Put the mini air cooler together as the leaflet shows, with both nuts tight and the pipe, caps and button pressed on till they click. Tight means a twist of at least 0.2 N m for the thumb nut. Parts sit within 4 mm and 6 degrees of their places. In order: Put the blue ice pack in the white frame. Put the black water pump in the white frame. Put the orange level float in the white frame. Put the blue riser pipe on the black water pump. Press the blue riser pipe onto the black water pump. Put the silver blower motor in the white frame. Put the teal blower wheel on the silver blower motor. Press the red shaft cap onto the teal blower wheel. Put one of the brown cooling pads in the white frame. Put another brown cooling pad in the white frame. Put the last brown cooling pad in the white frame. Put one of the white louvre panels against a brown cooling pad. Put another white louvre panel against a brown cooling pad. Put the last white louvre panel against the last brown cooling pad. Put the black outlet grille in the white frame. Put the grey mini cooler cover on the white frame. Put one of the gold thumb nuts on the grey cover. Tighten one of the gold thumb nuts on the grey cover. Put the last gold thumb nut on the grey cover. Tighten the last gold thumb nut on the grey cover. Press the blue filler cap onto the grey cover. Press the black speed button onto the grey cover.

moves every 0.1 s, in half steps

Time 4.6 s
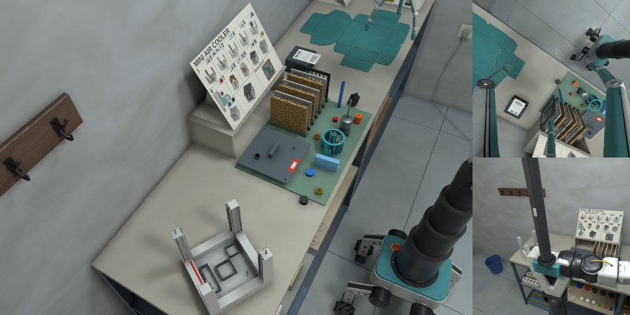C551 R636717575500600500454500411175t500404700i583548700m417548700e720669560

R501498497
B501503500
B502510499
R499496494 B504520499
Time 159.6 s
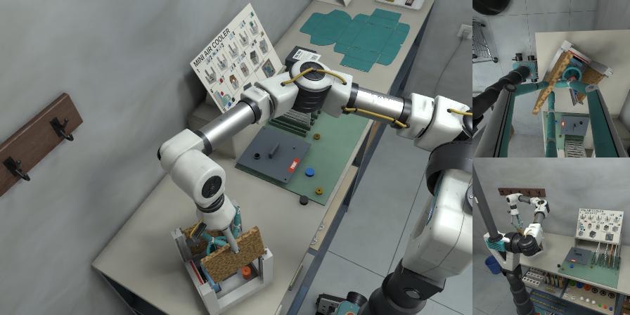C551 R484717356512599503453503588015t500487700i513507699m488507699e534653421

R487500489
R491500491
R494498494
hold
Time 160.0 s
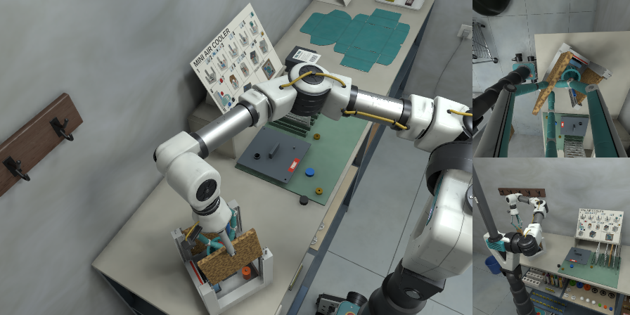C551 R482718355512599503453503588015t500487700i513507699m488507699e534653419

hold
hold
R504506500497500506500
R508512502494500510500
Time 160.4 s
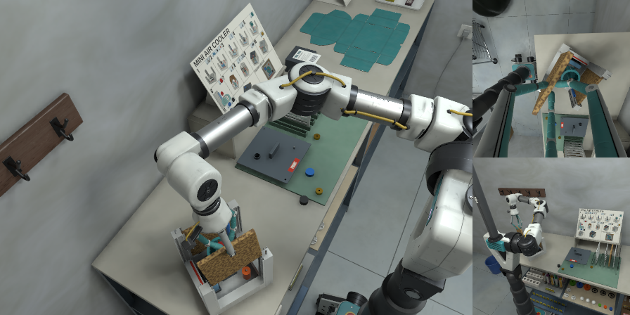C551 R482718355511599502453503588015t500487700i513507699m488507699e534653419

R515514506494500510500
R517512506494500510500
R514508504
hold
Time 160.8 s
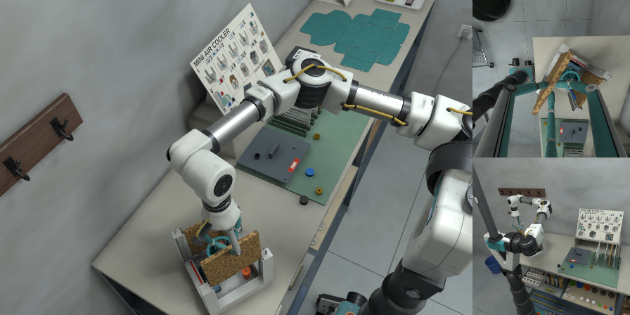C551 R484720356505600499452503588015t500487700i513507699m488507699e536654426

hold
hold
R504520498
R504542498
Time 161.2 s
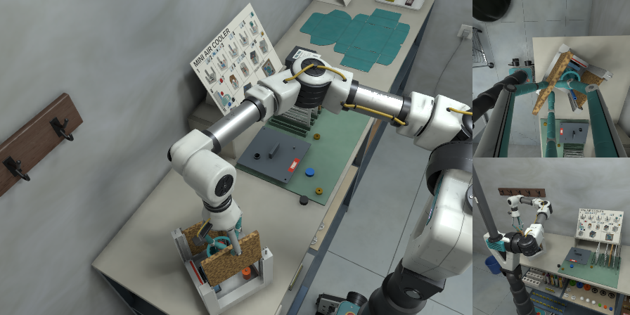C551 R484721356505600499452503588015t500487700i513507699m488507699e536655427

R504566500498500501500
R502580499
R502596499
R502608499
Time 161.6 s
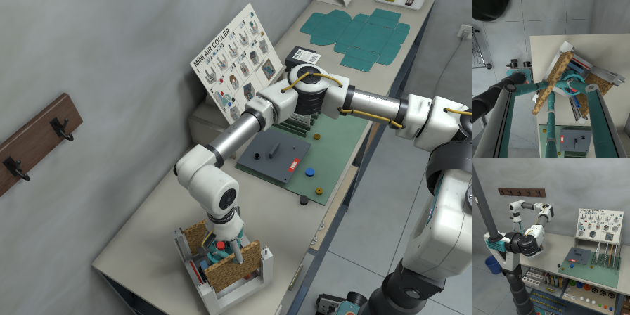C551 R484737357504600498452504588015t500487700i513507699m488507699e535662429

R503614496
R501608497
R501588497
R501564497
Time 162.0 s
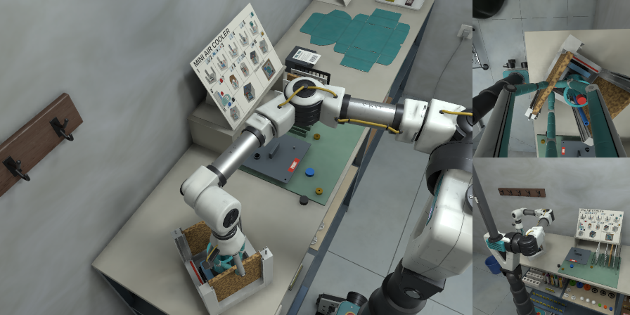C551 R484755357504600498452504588015t500487700i513507699m488507699e535672429

R500536496
hold
hold
R501500497
hold
